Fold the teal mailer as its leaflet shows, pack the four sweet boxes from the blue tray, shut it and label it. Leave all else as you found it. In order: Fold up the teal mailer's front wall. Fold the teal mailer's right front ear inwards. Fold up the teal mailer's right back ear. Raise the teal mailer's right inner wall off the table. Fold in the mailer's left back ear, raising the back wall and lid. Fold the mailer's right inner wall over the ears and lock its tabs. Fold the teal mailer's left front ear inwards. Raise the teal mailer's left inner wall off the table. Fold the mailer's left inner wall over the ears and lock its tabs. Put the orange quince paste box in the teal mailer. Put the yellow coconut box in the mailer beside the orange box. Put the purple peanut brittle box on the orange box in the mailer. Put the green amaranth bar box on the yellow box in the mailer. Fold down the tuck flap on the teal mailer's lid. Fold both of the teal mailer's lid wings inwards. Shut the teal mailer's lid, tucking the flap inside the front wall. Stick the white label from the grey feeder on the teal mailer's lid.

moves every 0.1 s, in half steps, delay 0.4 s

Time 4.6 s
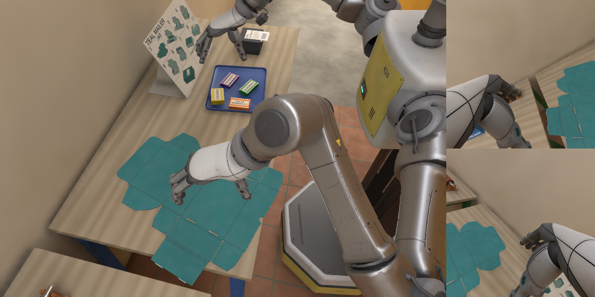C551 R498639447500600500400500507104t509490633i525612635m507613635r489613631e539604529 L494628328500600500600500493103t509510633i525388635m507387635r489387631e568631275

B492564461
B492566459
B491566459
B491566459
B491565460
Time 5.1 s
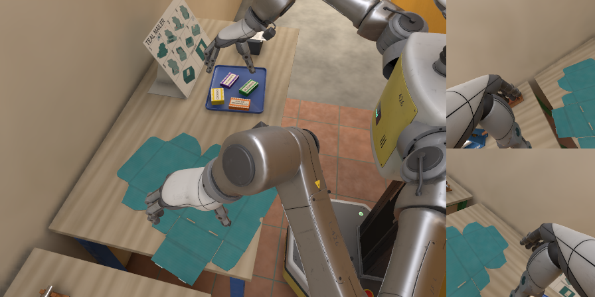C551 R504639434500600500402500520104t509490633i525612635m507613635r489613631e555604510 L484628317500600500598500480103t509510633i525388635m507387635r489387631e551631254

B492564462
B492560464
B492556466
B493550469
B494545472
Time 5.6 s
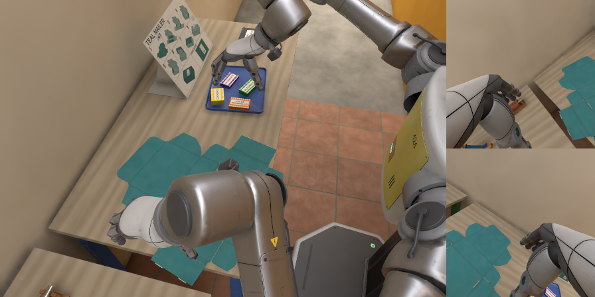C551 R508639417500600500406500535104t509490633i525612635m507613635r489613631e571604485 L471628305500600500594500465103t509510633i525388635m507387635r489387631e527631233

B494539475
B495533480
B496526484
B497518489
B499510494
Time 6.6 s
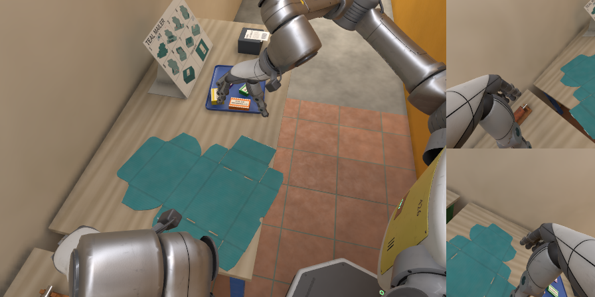C551 R510639397500600500414500551104t509490633i525612635m507613635r489613631e585604453 L453628293500600500586500449103t509510633i525388635m507387635r489387631e496631213

hold
hold
hold
hold
hold
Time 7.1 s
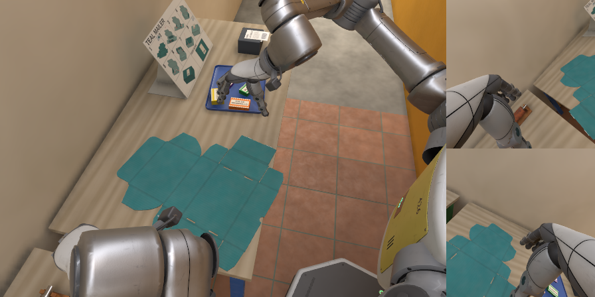C551 R510639398500600500414500551104t509490633i525612635m507613635r489613631e584603453 L453628294500600500586500449103t509510633i525388635m507387635r489387631e496631213

hold
R501504496496500501500
R500514488490502500500
R499526476482502502500e496518503
R497536464474504501500e495524503
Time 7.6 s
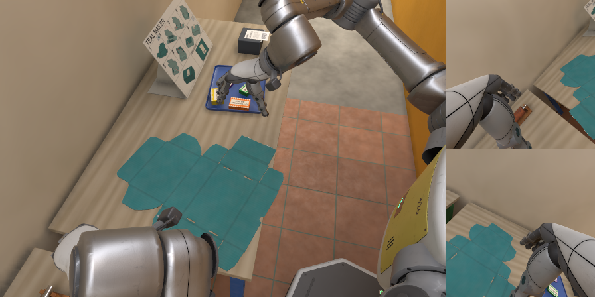C551 R510639398500600500414500551104t509490633i525612635m507613635r489613631e584604453 L453628294500600500586500449103t509510633i525388635m507387635r489387631e496631213

R496544452463508500500e493536506
R498552439453510500500e493546506
R499558429444514497500e495552507
R506558419435518493500e495560505
R510554410426524487500e497570507
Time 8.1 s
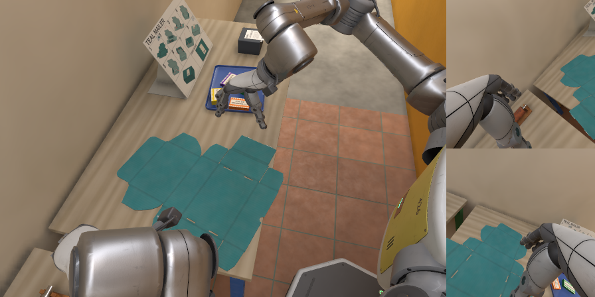C551 R509646390500599484416508553104t509490633i525612635m507613635r489613631e583607453 L453628294500600500586500449103t509510633i525388635m507387635r489387631e496631213

R511548404416532481500e499582506
R512540403411538474500e503586504
R513530405402544463500e506592501
R513518414396550454500e512602498
R506506429392554443500e518604496
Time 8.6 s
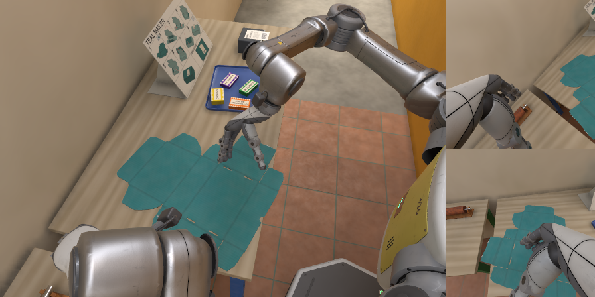C551 R509660366498573432428546551104t509490633i525612635m507613635r489613631e582621455 L453628294500600500586500449103t509510633i525388635m507387635r489387631e496631213

R499496445388556434500e521600492
R490492463386558426500e524600487
R481490479385556420500e521594481
R474490493384554414500
R468492505385550412500
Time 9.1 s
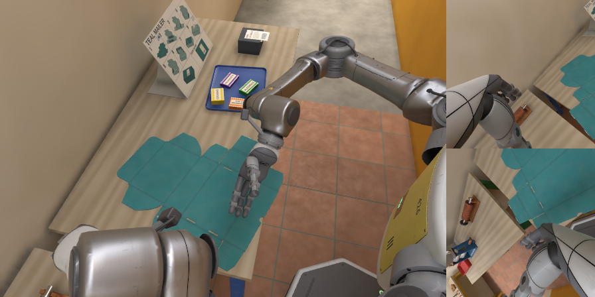C551 R509663342471494405476597502104t509490633i525612635m507613635r489613631e584645455 L453628294500600500586500449103t509510633i525388635m507387635r489387631e496631213

R467496509388544413500
R466504511388542413500e490550469
R468516513392542414500e479532470
R472528512397540419500e473520471
R480546510402542422500e470514472
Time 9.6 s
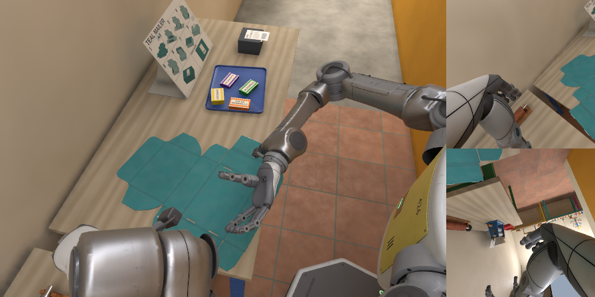C551 R499659341412468465519545413104t509490633i525612635m507613635r489613631e587665451 L453628294500600500586500449103t509510633i525388635m507387635r489387631e496631213

R490560510409546425500e468508472
R502570510417548427500e466502472
R515578511429550433500e468502472
R525582511438554439500e468502472
R533580513448556446500e468498472
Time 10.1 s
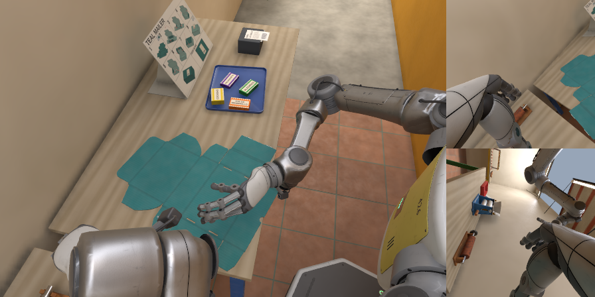C551 R490671346406534505477449417104t509490633i525612635m506613635r489613631e581673443 L453628294500600500586500449103t509510633i525388635m507387635r489387631e496631213

R542574516458556454500e470496474
R546568517467554460500e472496475
R549560520477552466500e475496477
R552550522484550471500e475496477
R550540522489544478500e479496478
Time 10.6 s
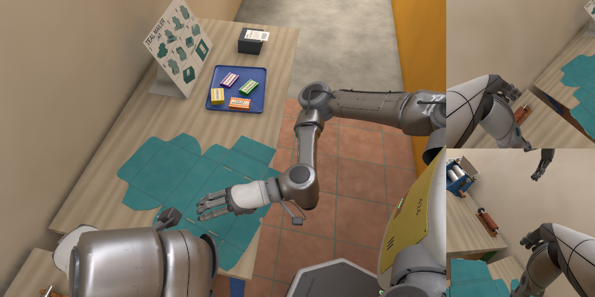C551 R497695349445583505418447481104t509490633i525612635m506613635r489613631e573674436 L453628294500600500586500449103t509510633i525388635m507387635r489387631e496631213

R545532521494540483500e480494482
R539524520499534486500e482494483
R534516517502528489500e485496485
R528512515503522493500e487496488
R521506512503516495500e490498492
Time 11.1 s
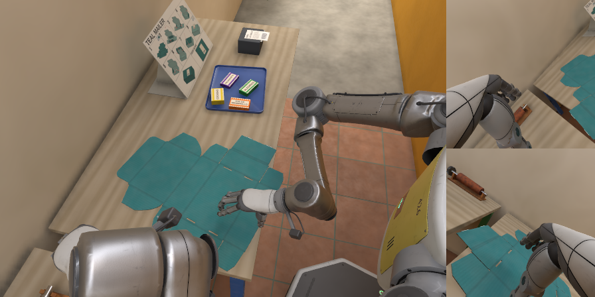C551 R510710354471596505409471530104t509490633i525612635m506613635r489613631e568674430 L453628294500600500586500449103t509510633i525388635m507387635r489387631e496631213

R514502507e495498495
R507500503502504498500e498498498
hold
hold
hold
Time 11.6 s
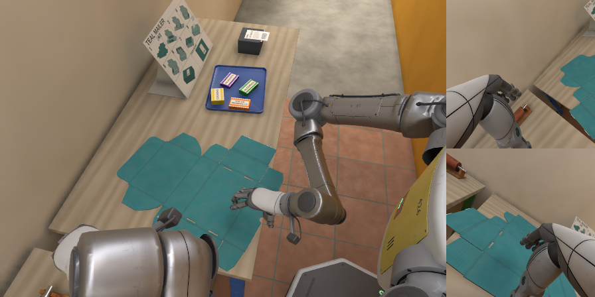C551 R518714359480597511416477549104t509490633i525612635m506613635r489613631e565673427 L453628294500600500586500449103t509510633i525388635m507387635r489387631e496631213

hold
R504498501
R506496501
hold
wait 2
Li499500500m500502500
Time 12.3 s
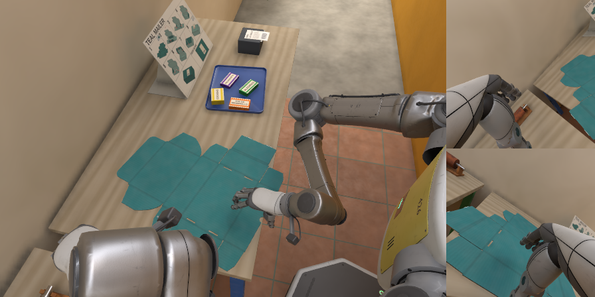C551 R518714359481597512416478550104t509490633i525612635m506613635r489613631e564673427 L453628294500600500586500449103t509510633i525388635m507387635r489387631e496631213

Li497500500m499521498r499511501
Li494500500m498547484r499545493
Li493500500m500558458r500563468
Lm501541454r501553444
Lm502517467r502524450
hold
Lm500501493r500500492
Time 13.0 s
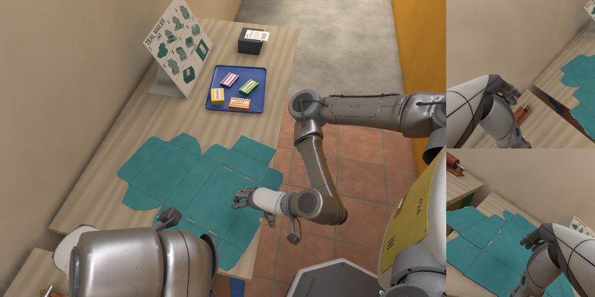C551 R519714359481597512416478550104t509490633i525612635m506613635r489613631e564673427 L453628294500600500586500449094t509510633i522388635m505412632r488404632e496631213

Lr500500498
Ri499500500m500498500 Lm500500497
Ri497500500m499479498r499489501
Ri494500500m498453484r499455493
Ri493500500m500442458r500437468
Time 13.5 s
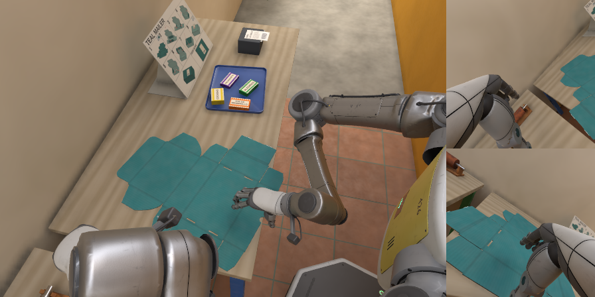C551 R519714359481597512416478550104t509490633i525612635m506613635r489613631e564673427 L453628294500600500586500449073t509510633i517389635m507453583r489457573e496631213

Rm501459454r501447444
Rm502483467r502476450
hold
Rm500499493r500500492
Rt500502501i499499500r500500498 Lt500498501i499501500
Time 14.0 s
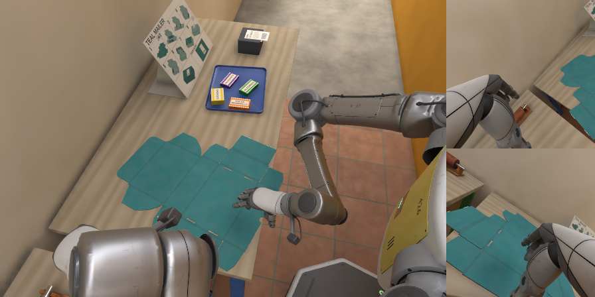C551 R519714359481597512416478550082t509490633i519612635m505564617r487567622e564673427 L453628294500600500586500449073t509510633i517389635m507453581r489457572e496631213

R502502502t501506501i499496501m500500497 L510514516500508500500t501494501i499504501e504494497
R502508502t501509500i499494500 L516538539500518502500t501491501i499507501e504500497
R502514502t502510500i500493499 L522556559498526502500t502490500i500507499
R502514502i500495499 L525566568498532502500t501493500i500505499
R502514502t501505499i500496498 L525570572501534504500i500503498
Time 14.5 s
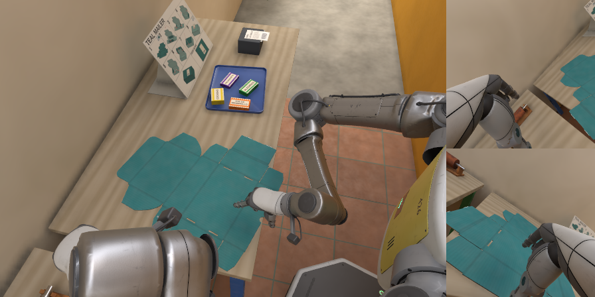C551 R519714359481597512416478550072t509490633i517610635m506547582r489543572e564673427 L453628294500600500586500449072t509510633i517390635m507453581r489457572e496631213

R502514500t501507499i500495499 L527572572501534504500t500498498i500500499
R502514500t502509496i500492496 L529572570500534502500i500502500
R502512500t502510493i500491493 L527568570500534502500t500499500i500502500r500500499
R502512500t502510490i500491490 L527570572500534502500t500491501i500511501m500500498r500500498
R502512502t501504495i500496495e500498502 L527570570500532502500t500498500i500501500m500500499r501500500
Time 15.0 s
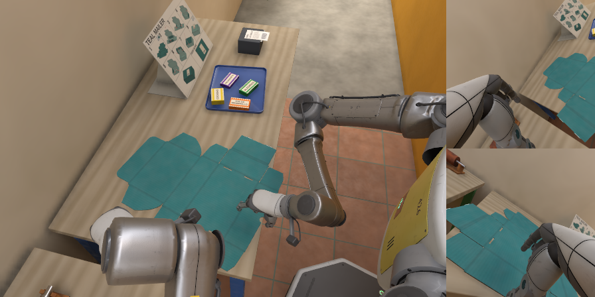C551 R519718359481597512416478550054t511502634i516598636m507547581r489543572e565675427 L458644309498600499571501429054t511498634i516402636m507453581r489457572e493638216

R504512501t501503496i500496495 L527570570501532504500
R504512501i500497498 L527568570501534504500m500500501r500500501
R502510500t500502498 L527568570500534502500
R502510500t500502500i501500500 L525570570500532502500
R502510500t500505502i501493498m500500498r500500498 L525570570501532504500
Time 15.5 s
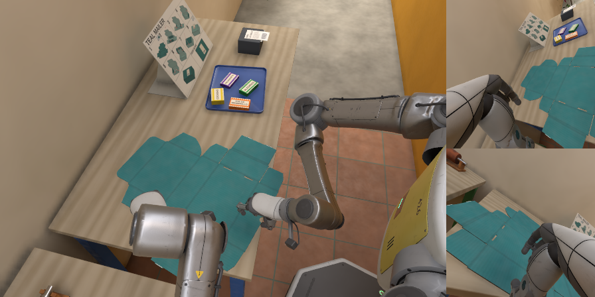C551 R519722359481597512416477550033t514517624i516585626m507547581r489543572e566676426 L465666330496600499542501409046t512492634i516407636m507453579r489457571e488656230

R502508502t500499501i500499500m500500499r500500499 L527570570501534504500
R502508502t500502499i500498499 L527568570501534504500
R502508502t500499498i499503500m500500501 L527568570500532502500
R504506499i500502500 L525570570498532502500
R504506499 L525568568499532504500
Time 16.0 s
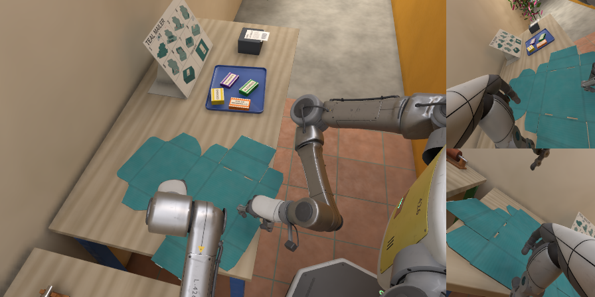C551 R519725359481597512416478550028t515520623i517581623m507547580r489543571e567678426 L471683348494600500514501401049t511494634i516404635m507453580r489457572e487666242

R502506500 L524568566501532504500
R502506500 L524570565500530502500
R502504500 L520566555500526502500
R502504502 L517562541500520502500
R502504502 L511556524500512502500
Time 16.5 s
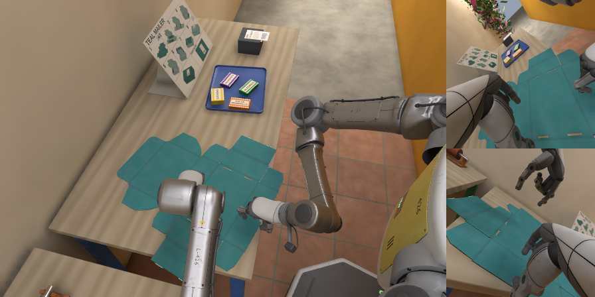C551 R519728359481597512416478550028t515520622i517581623m507547580r489543571e567679426 L477703367491600502483500402049t511494634i516404635m507453580r489457572e487675259

R502504500 L506548509
L502532500
L502512498
L502500500
hold
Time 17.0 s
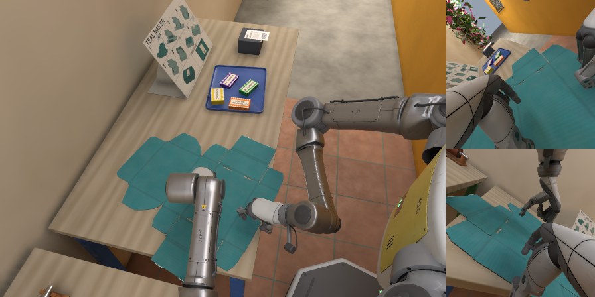C551 R519729359481597512416478550029t515520622i517582623m507547580r489543571e568680426 L482721380490599503462499408049t511494634i516404635m507453580r489457572e490681271

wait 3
L502496500
hold
L504496499
hold
L502498500
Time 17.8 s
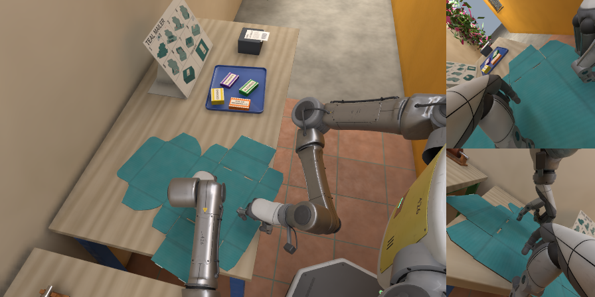C551 R519730359481597512416478550029t515520622i517582623m507547580r489543571e568680426 L482726381490599504462500408049t511494634i516404635m507453580r489457572e491683271

L502502500
L502518500
L502532500
L502534500
L502528500
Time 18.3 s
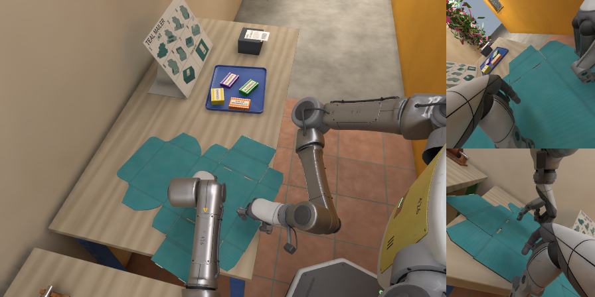C551 R519730359481597512416478550029t515520622i517582623m507547580r489543571e568680426 L482725380490599504462500408049t511494634i516404635m507453580r489457572e491683271

L504522499
L504518499
L502520500
L502524500
hold
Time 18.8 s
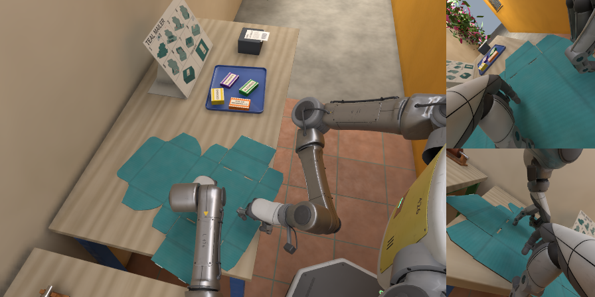C551 R519730359481597512416478550029t515520622i517582623m507547580r489543571e568680426 L482733380490599504462500408049t511494634i516404635m507453580r489457572e493687271

L500524498i501498500
R500500502 Lt500499501
Li501497501
R500504502 Li502497501
R496522503e500500502 L500528498
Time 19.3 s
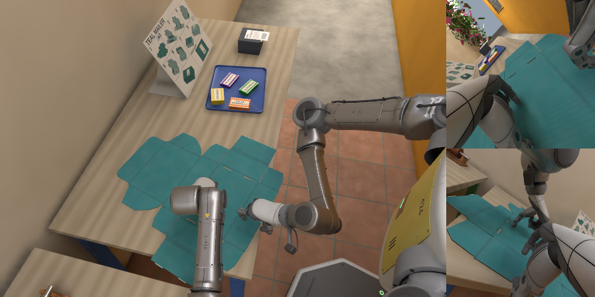C551 R519730359481597512416477550029t515520622i517582623m507547580r489543571e568680426 L482734381490599505461501408049t511495633i515406635m507453580r489457572e493687271

R493536506e504504501 L500532498t500499500i502496500
R491528506e504504501 L500536498i502495500
R489514508 L502540498t500498500
R482504512 Li502494500
R475500516
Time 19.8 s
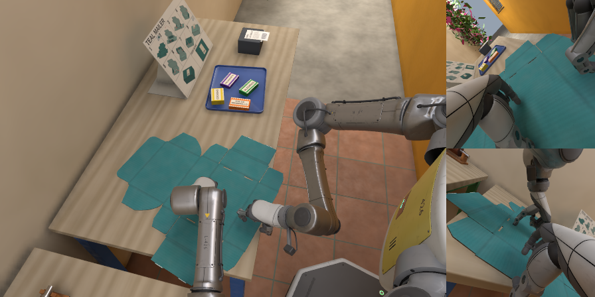C551 R519733359481597512416477550029t515520622i517582623m507547580r489543571e568680426 L482734381490599505462501408049t511495634i516406636m507453580r489457572e493687271

R481500514 Li502493500
R486502511t501506500 Lt500497501
R492500510498500498500t502510500 Li502493500
R494498509t502513500
R494496509497500496500t503515500 Li502492500
